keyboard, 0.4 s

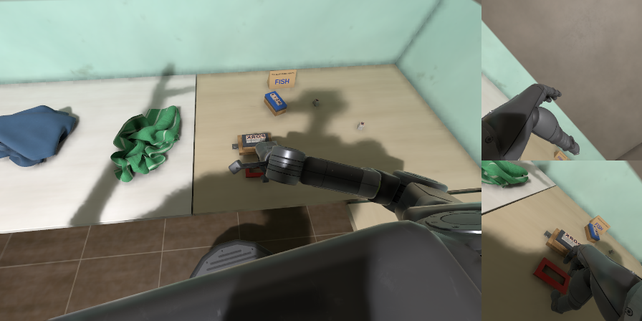R 69 549 306, 0 100 0, -10 0 100, 40, tips 15 9 115, 15 84 116, 6 43 74, -10 40 66, -21 39 60. L -357 104 246, 79 -8 61, 62 11 -78, 96, tips 15 12 123, 21 -106 124, 4 -106 125, -13 -107 122, -28 -104 102. Base. Head -14 57. Camera 1385, 1 86 52, 100 -1 0

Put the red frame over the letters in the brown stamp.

R> f15 w5 e2 l1 x2 thumb 0 3 -1 index 0 -2 0
